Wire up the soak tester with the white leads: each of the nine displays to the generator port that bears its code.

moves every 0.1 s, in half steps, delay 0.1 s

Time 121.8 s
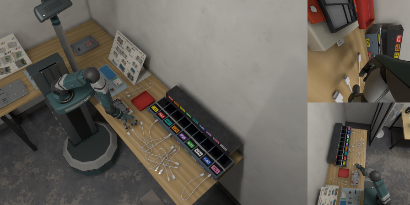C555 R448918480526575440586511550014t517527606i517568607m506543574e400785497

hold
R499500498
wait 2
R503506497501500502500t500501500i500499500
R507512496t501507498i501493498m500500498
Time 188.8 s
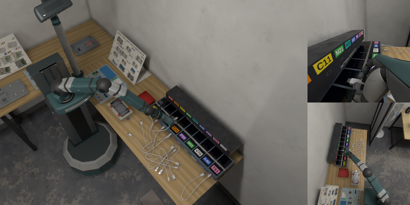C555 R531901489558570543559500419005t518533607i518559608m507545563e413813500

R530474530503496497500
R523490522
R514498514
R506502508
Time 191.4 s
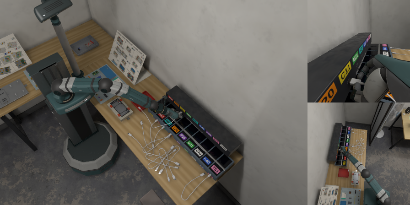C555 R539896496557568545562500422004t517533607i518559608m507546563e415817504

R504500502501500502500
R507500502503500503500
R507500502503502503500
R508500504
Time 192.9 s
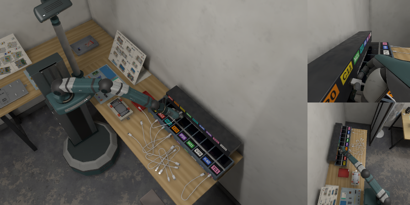C555 R541896497556569546562503421004t517533607i518559608m507545563e415819504

hold
hold
R501500502500500500500
hold
hold
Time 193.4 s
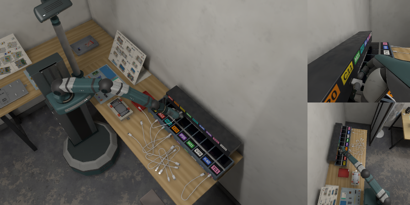C555 R541896497556569546562503421004t517533607i518559608m507546563e415819504

hold
R500500500
hold
hold
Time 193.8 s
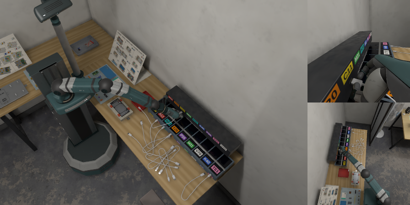C555 R540896498556569546562503421004t518533607i518559608m507546563e415819504

hold
R500500500
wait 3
Rt503516491i503485491
Rt501507497i501494497
Rt500499500i500501500
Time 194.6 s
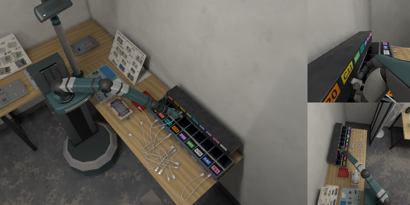C555 R540896498556569546562503421004t518533607i518559608m507545563e415819504

Rt500497500i499503500
Rt500495500i499505500
Rt500493502i499508500m500499505
Rt499497500i499505500m500499506
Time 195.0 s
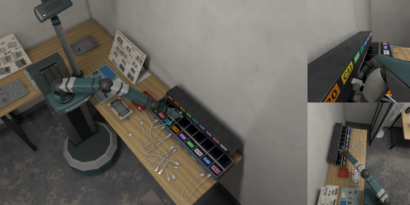C555 R540896498556569546562503421008t518530607i518561608m507546563e415819504

Rm500500506
Rm500500506
R499500498m500499505
R499502496t500500499m500499504
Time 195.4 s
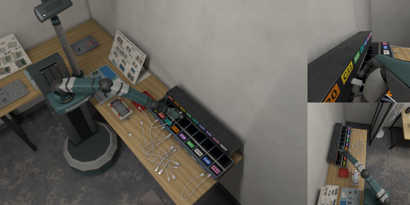C555 R540896498556569546562503421014t517527607i517566608m507545570e415819504

R495506494
R490508490500502500500
R487506490
R488506492
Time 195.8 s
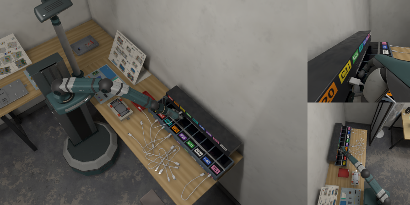C555 R540897496556569546561503421013t517527606i517566608m507544574e415818503

hold
hold
hold
Rt501505500i501495500
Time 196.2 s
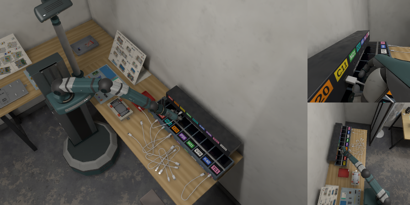C555 R538898495557569546561503421013t517527606i517566608m507544574e415817503

R498498501
Ri501494499
Rt500502500i501494500
hold
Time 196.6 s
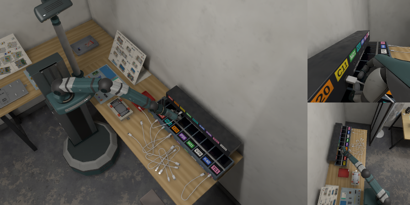C555 R538898495557569546561503421006t518532606i518561608m507544574e414817503

Rt499502500i500495500
Rt500499500i500499500
Rt501506497i501493496m500500499
Rt502513493i503487491m500500497
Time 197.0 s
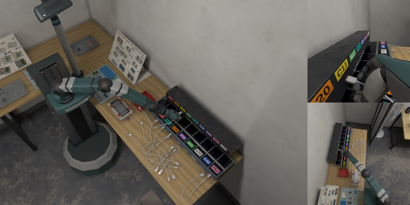C555 R538898495557569546561503421004t517532607i518558609m507544574e414817503

Rt502518490i504483488
Rm500500497
Rt502520488i504481487m500500497
Rm500500497
Rm500500497
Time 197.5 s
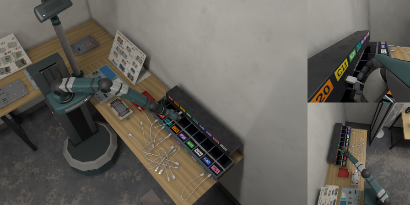C555 R538898495557569546561503421003t518533607i518558608m507544569e414817503

hold
Rt502519488m500500497
hold
Rm500500497
R504498502
R507498502
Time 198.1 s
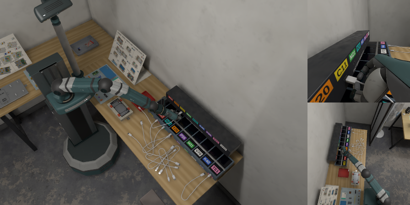C555 R538898495557569546561503421003t518533607i519558609m507544564e414817503

R509496505m500501499
R512496508
R513496513500498500500
R514498514
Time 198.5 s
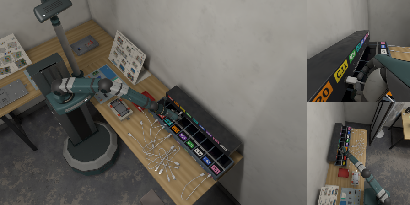C555 R538898495556569546561503421003t516533607i518558609m507545563e415818503

R514498514
R512498511499498498500
hold
hold
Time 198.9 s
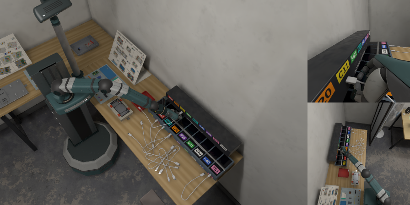C555 R539897496556569546561503421003t516533607i518558609m507545563e415819503

hold
R509498511t502510495i502489494
R506498508t500500499i500499500
R504500505500500500500t500498500i500502500
R499500498t501495502i500504500
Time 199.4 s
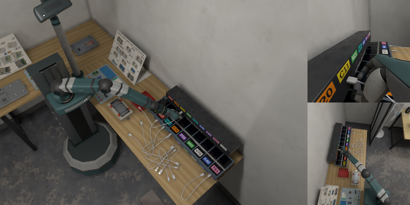C555 R539897496556569546561503421003t516533607i518559609m507545563e415818504

R496500495t501493502i500507499m500499503
Rt501496500i499506499m500500506
R499500496500500500500t501500499i500503499m500500506
Ri500500499m499500506
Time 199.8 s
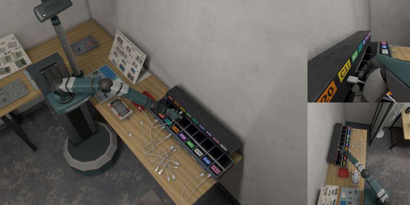C555 R539897496556569546561503421013t517527607i518566608m507544567e415818503

Rm499499505
Rt500501499i500499500m500499504
R500498503t500498499i500502500m500500503
R498496501
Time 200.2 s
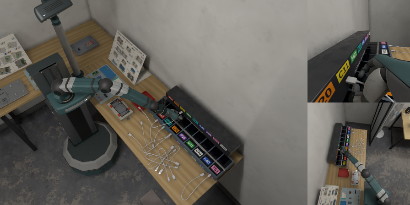C555 R539897496556569546561503421011t517529607i518566607m506543573e415818503

R497490500
R489484496498498501500
R477480498494496502500i499500500
R458480503487490506500
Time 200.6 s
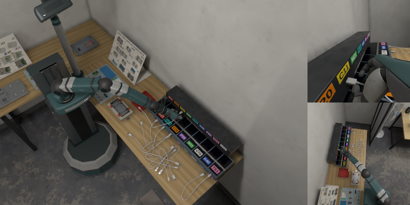C555 R538896496556569546561503421014t517527606i518568608m506544574e414815503

R439486511478482511500
R418496523466472515500
R400508533457462520500
R386518541451454522500
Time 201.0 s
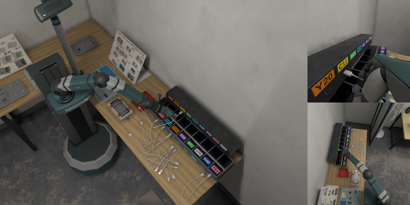C555 R526893497547579540570495429014t517527606i517568608m506544574e410802504

R381524543448448525500
R378526543448446525500
R376526542449442523500
R377526539451442522500
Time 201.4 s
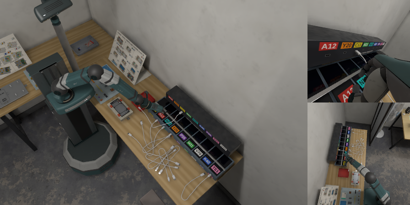C555 R498899505520596517593487466014t517527606i517568608m506544574e401784508

R380526536452442521500
R396524531461448519500
R414520524469456515500
R440514518478468511500
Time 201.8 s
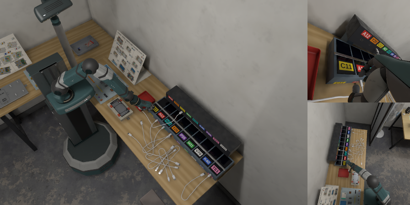C555 R477903509507600494600493503014t517527606i517568608m506544574e397778511

R460508512486480509500
R481504505494490505500
hold
hold
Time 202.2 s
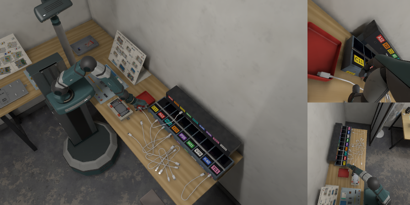C555 R467905511504598483598500520014t517527606i517568608m506544574e395776512

B499500500
B491500500
B478500500
B469500501
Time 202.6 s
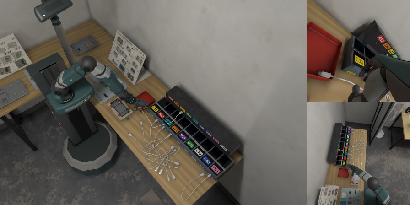C555 R467905512504598483598500520014t517527606i517568608m506544574e394776513

B471500501
hold
hold
hold
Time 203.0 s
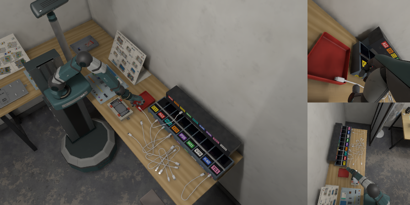C555 R460905521504598482598500520014t517527606i517568608m506544574e388776522

hold
hold
hold
hold
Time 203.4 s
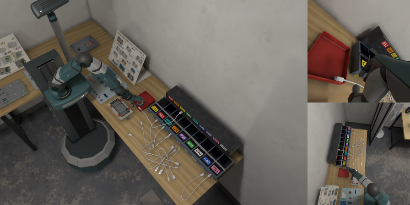C555 R460905521504598483598500520014t517527606i517568608m506544574e388776521

hold
hold
R500500500
hold
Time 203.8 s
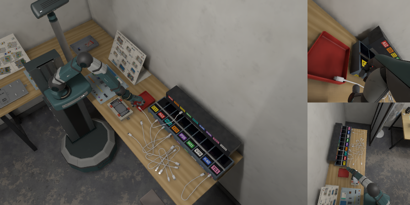C555 R460905520504598483598500520014t517527606i517568608m506544574e388776521

R502502499499498498500t500505500i500495500
R504506499496494498500
R512514496490488498500
R518524493485482494500t500499500i500499499
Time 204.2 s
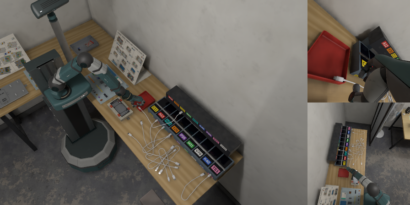C555 R461906520505598482598499521009t517530606i518564608m506544574e388776521

R521530491482478494500t500504498i501494497m500500498
R524532491479476494500t500499499i500498499m500499500
R521532491482480494500t501505498i501493498m500500498
R513534494488486495500t500500501i500500501m500500501
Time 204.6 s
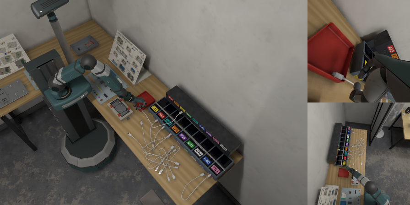C555 R465911518512595471594500535004t517533605i518560606m506543573e393782521

R507534496493492498500t501505499i501496499m500500498
R503530500t500498502i499504502m500500502
R500522500
R498514501
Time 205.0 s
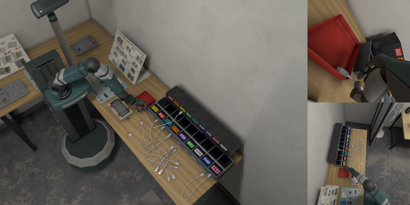C555 R468918517515593466591500542001t518535605i519558606m506543572e397788521

R500506500
hold
hold
hold
Rt500505500i501495500
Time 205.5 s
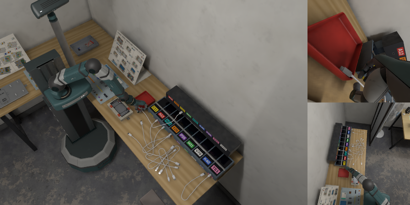C555 R468920517516593466591500542005t518532606i518562608m506543574e398790521

hold
Ri501495500
Ri500495500
Ri500495500
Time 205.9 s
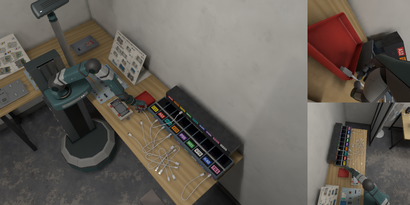C555 R468920517516593466591500542000t518537607i519557608m506543574e398790521

Rt500496500i501495500
Ri501495499
Ri501495499
Ri501495499
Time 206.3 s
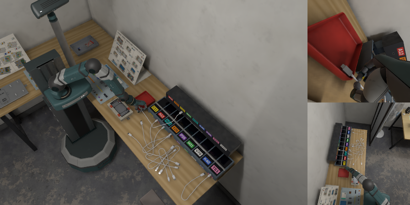C555 R468920517516593466591500542000t518534606i520551608m506543574e398790521

Rt500503499i500498499m500500499
Rt500507497i500496497m500500497
Rt501510496i501494495
Rm500500497
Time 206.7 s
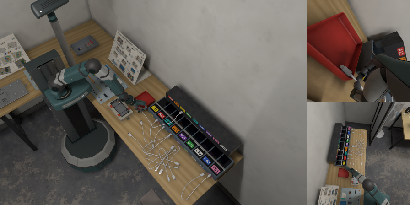C555 R468920517516593466591500542000t518535606i519549607m506543573e398790521

Rm500500497
Rt500508497m500500497
Rm500500497
Rm500500497
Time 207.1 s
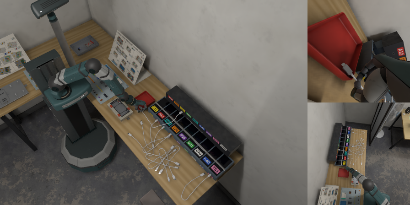C555 R468920517516593466591500542000t518537606i520549607m506543569e398790521

Ri501493496m500500497
R499494498m500500497
R499488498t501508496m500500497
R499482498
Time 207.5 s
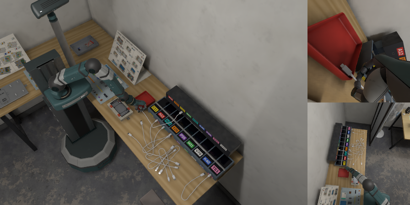C555 R468919517516593466591500542000t518537606i521549607m506544565e398789521

R500476497m500501498
R500476497
R500480497m500501499
R500488497
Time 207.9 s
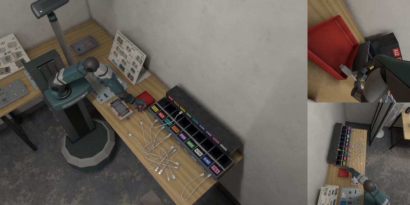C555 R467915517516593466591500542000t518537606i521549607m506544563e396786521

R499494498
hold
hold
hold
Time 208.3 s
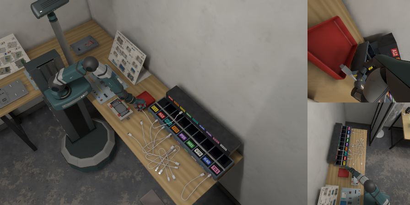C555 R467914516515593466591500542000t518537606i521549607m506545563e395785521

R502500493500502500500
R506502485503506500500
R511502473503508500500
R515502465503510500500
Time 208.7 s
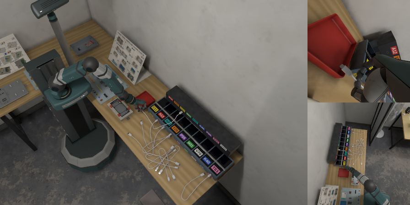C555 R468914515514593466592500539000t518537606i521549607m506545563e395785520

R515504459504512502500
R512508461504512502500
R510516468
R506526479500504500500
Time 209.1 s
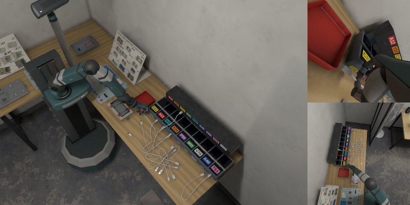C555 R471915507511594468595500532000t518537606i521549607m506545563e396787516

R504532486
R502532490500502500500
R501526494
R500518497
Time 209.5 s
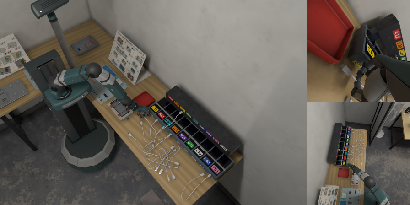C555 R472922504510594467595500530000t518537606i521549607m506545563e399792514

hold
R500502500
hold
hold
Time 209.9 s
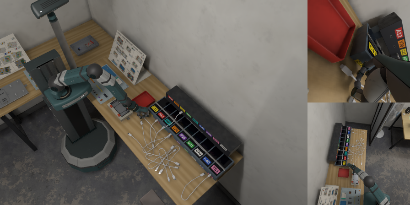C555 R472923504510594467595500530000t518537606i521549607m506545563e400794514

hold
R502506499
R504512499
R506516498
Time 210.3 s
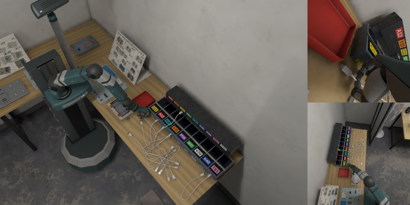C555 R472924504510594467595500530000t518537606i521549607m506545563e400795514

R506516498
hold
hold
hold
